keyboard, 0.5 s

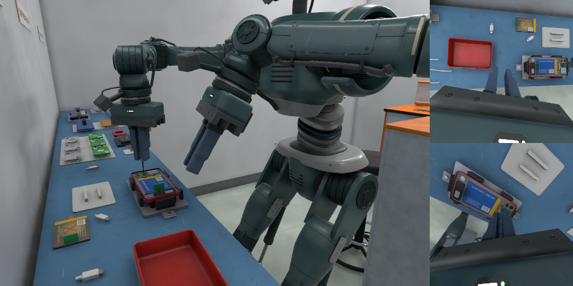R -173 204 620, 0 100 2, -95 -1 32, 9. L -38 155 424, -49 87 -11, -25 -1 97, 16. Base. Camera 290, -1 28 96, 100 2 0

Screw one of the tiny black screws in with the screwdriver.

R> f1 w1 x9
